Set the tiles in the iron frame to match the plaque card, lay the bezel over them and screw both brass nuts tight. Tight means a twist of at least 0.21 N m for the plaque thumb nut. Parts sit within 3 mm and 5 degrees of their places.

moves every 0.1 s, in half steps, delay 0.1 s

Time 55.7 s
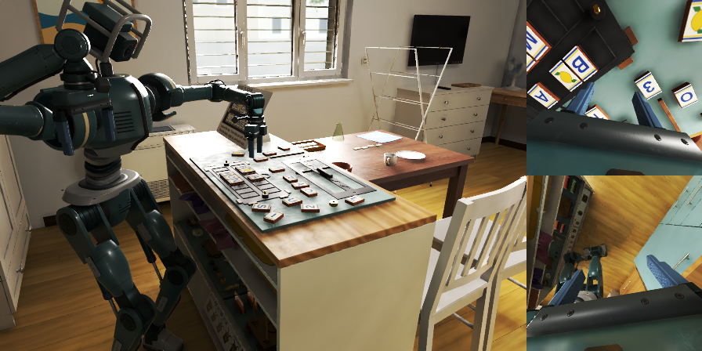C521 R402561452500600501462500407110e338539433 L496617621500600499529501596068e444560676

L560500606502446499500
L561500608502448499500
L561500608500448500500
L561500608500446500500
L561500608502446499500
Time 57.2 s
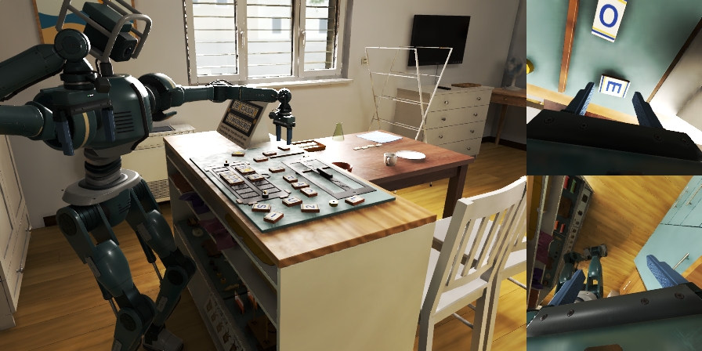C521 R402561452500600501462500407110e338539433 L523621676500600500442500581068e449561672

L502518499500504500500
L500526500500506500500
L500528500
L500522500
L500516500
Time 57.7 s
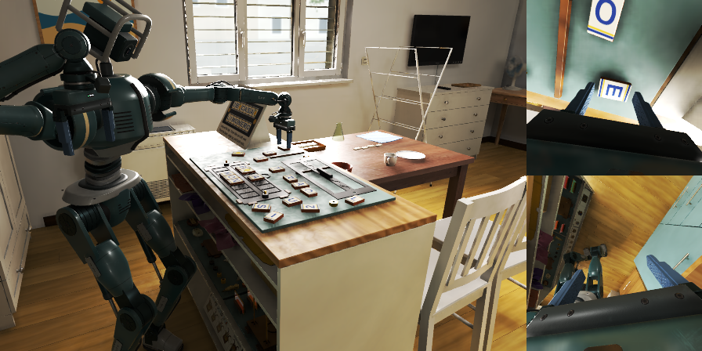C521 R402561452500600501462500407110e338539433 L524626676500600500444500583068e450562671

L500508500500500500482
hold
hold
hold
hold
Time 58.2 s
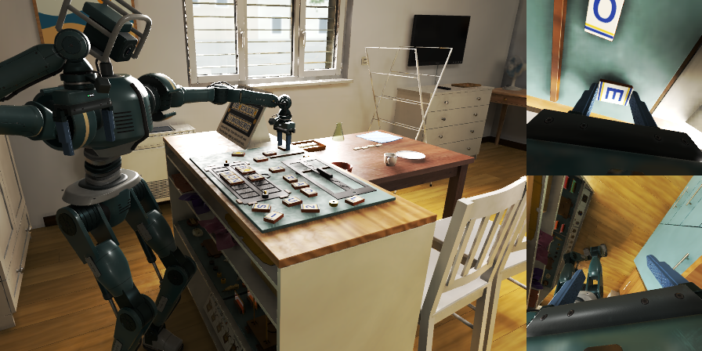C521 R402561452500600501462500407110e338539433 L524628676500600500444500583055e450563671

L499500498500500500493
L499488498500502500504
L499466498
L493450481500508500500
L479448448500520500500
L467462416500534500500
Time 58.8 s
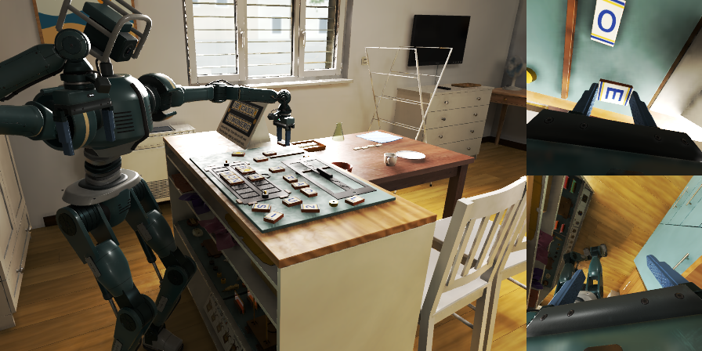C521 R402561452500600501462500407110e338539433 L523621672500600500448500586055e449561672

L457482396500542500500
L454496386498546501500
L453502385498546501500
L453502383499548503500
L453502383499548503500
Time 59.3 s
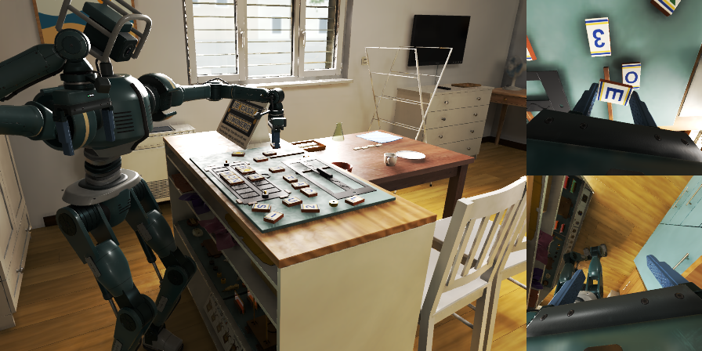C521 R402561452500600501462500407110e338539433 L512617644501600500485500599055e444560675

L454500382498548501500
L454500382498546501500e530500476
L453500385498546501500
L453498385498546501500
L454500386500548500500
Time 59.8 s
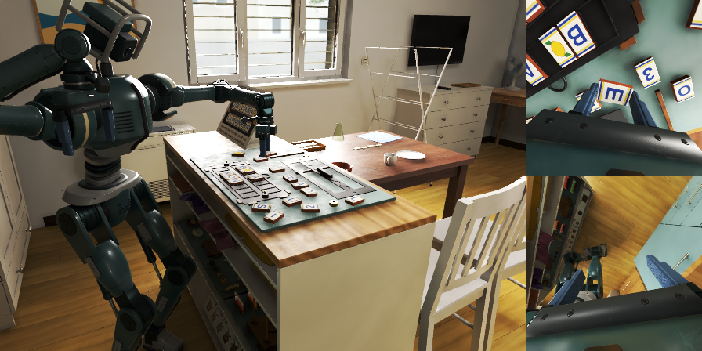C521 R402561452500600501462500407110e338539433 L501617612500600500529500596055e451561670

L456500386500548500500
L453500385498546501500
L454500386498546501500
L456500386500546500500e550502417
L455500384500546500500
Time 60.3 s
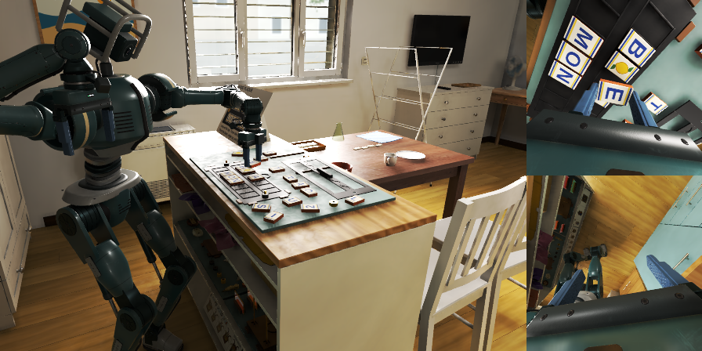C521 R402561452500600500462500407110e338539433 L489617578500600500570501572055e467564649

L457500392500544500500
L460506402498540501500
L472514427498530501500
L485526461500518500500
L495528485
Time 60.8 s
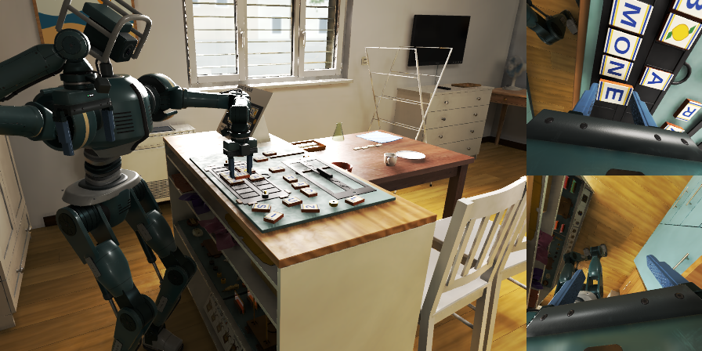C521 R402561452500600501462500407110e338539433 L481619556499600500588501548055e474566631

hold
hold
hold
hold
L499506498498500501500
L499512498
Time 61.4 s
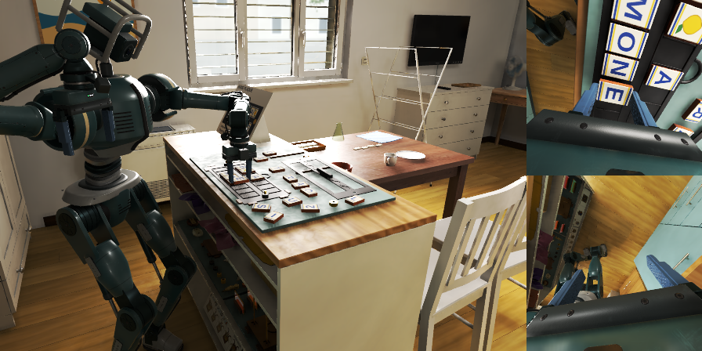C521 R402561452500600501462500407110e338539433 L480622555499600500589501546055e474567629

L500516500
L500518500
L500518500
L500514500
hold
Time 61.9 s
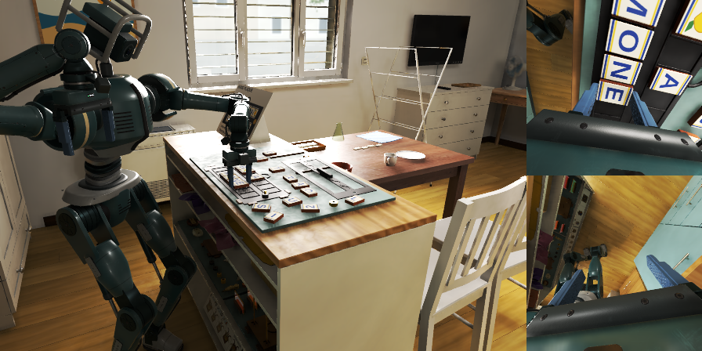C521 R402561452500600501462500407110e338539433 L480627555499600499589501546055e474569630

hold
hold
L500502500500500500514
L500502500500500500511
hold
hold
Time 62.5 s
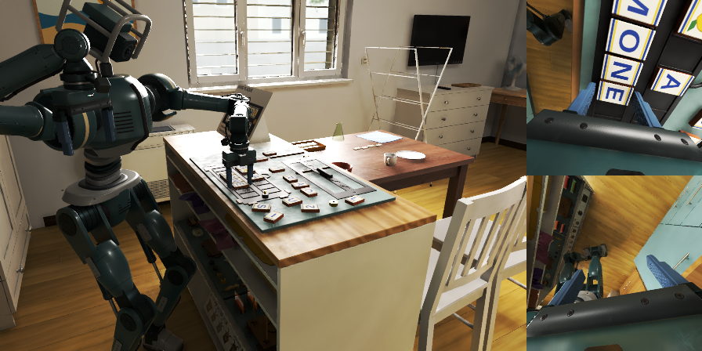C521 R402561452500600501462500407110e338539433 L480627555499600499589501546066e474570629

L501486502
L501462502500502500500
L519450506500520500500
L547454517500548500500
L572470527500570500505
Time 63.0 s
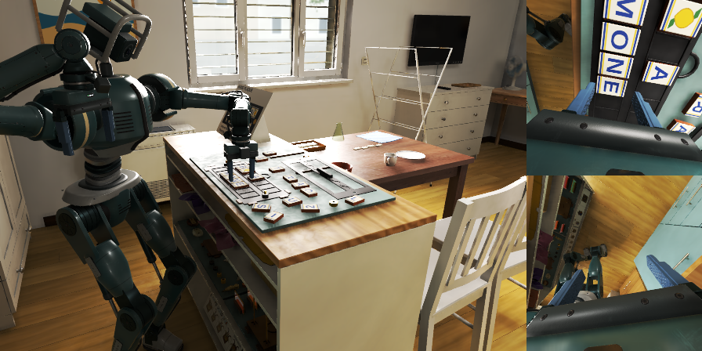C521 R402561452500600501462500407110e338539433 L485619557499600499595501531066e474566631

L583486532500584500500
L589496534502590499500
L590500533501592497497
L590500533499594498500
L590500533499594498500
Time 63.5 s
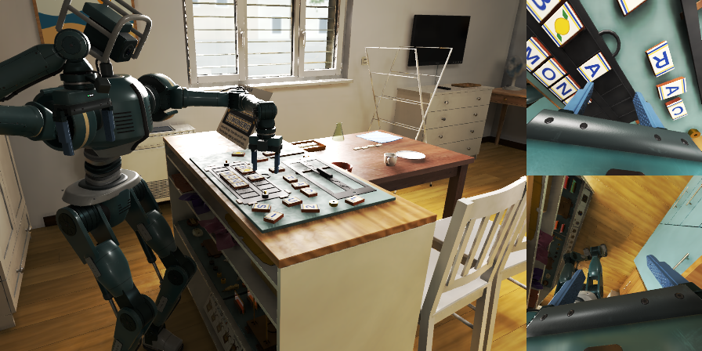C521 R402561452500600501462500407110e338539433 L508617566499600500588501452068e474563633

L588500532499590498500
L581500529499584498500
L563510522499564498500
L538524513501540497500
L516528505502518499500
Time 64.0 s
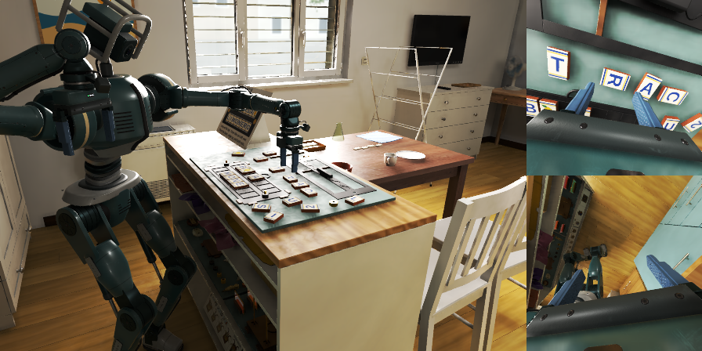C521 R402561452500600501462500407110e338539433 L526619574500600500542500409068e475563629

L504516500500506500500
L500504500
hold
hold
hold
L500512500502498499500
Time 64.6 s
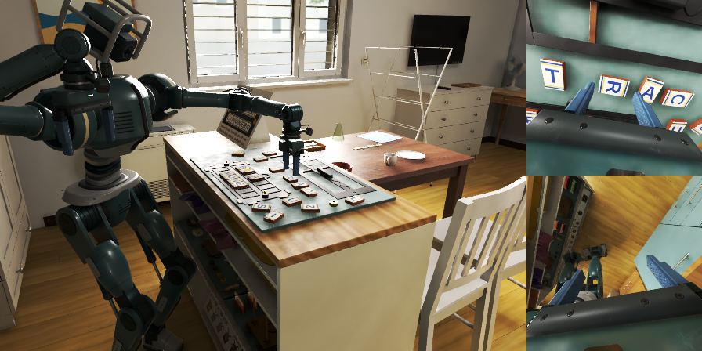C521 R402561452500600501462500407110e338539433 L526621574500600500540500408068e475564628

L498524501502496499500
L498530501
L501526502500498500500
L500518500500498500500
L500512500500498500482
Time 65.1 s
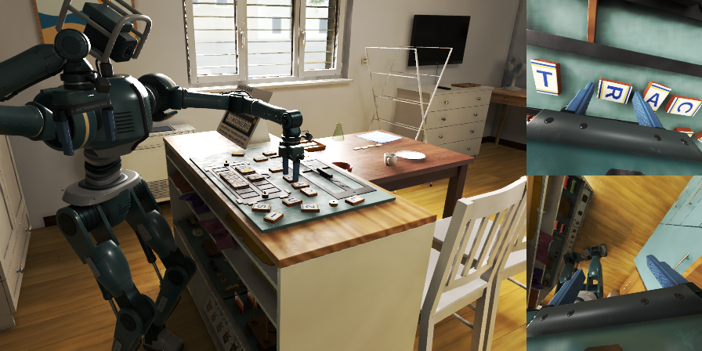C521 R402561452500600501462500407110e338539433 L526628574500600501542500409068e475567628

L500506500500500500500
hold
hold
L500496500
L499474498500498500493
L494452496500492500504
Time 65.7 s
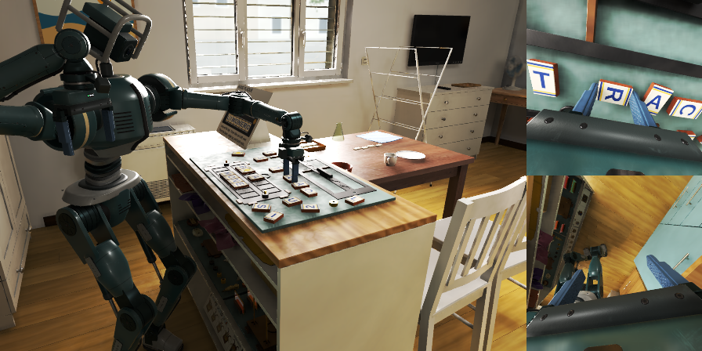C521 R402561452500600501462500407110e338539433 L526628574500600501542501409055e475566628

L471446483500470500500
L446454469500444500500e500476509
L428472455501424502500
L421490450501412502500
L418502447499408503500
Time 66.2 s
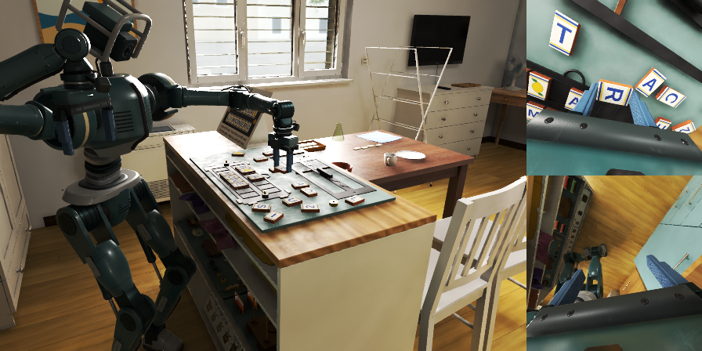C521 R402561452500600501462500407110e338539433 L517617568500600501572500431055e475562629

L418502447498408501500
L416500448498408501500
L419500449500408500500
L425504453501414502500
L434508457499424503500
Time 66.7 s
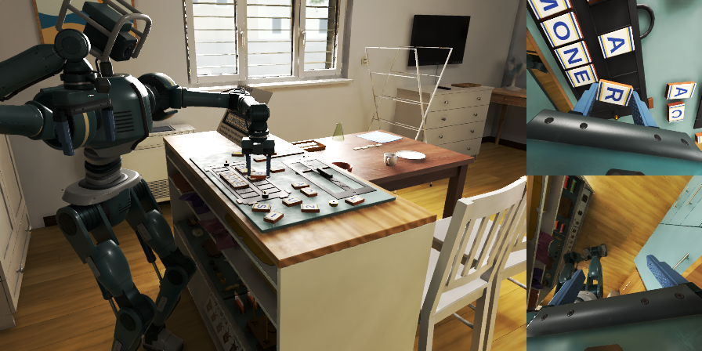C521 R402561452500600501462500407110e338539433 L493617552500600500599501515055e476565623

L456520471498448501500
L479530486500474500500
L494524496
hold
L500500500
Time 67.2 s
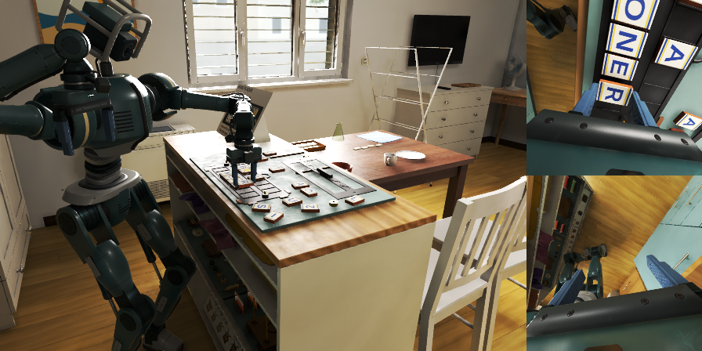C521 R402561452500600501462500407110e338539433 L485622546499600499589501546055e476568620

hold
L500502500
L500506500498498501500
L497512499
L497516499
L500520500
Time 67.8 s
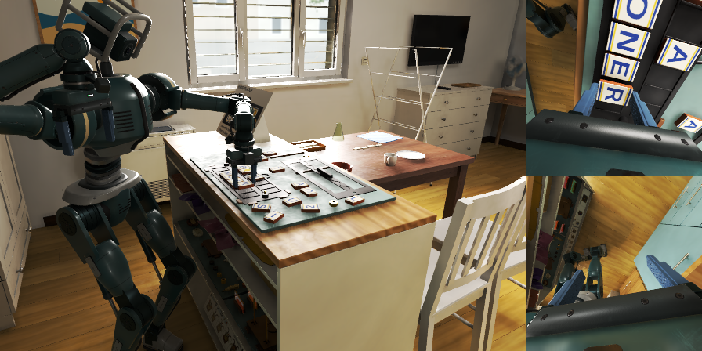C521 R402561452500600501462500407110e338539433 L485624546499600498588502547055e476569621

L500518500
L500514500499500498500
hold
hold
L500502500501500502514
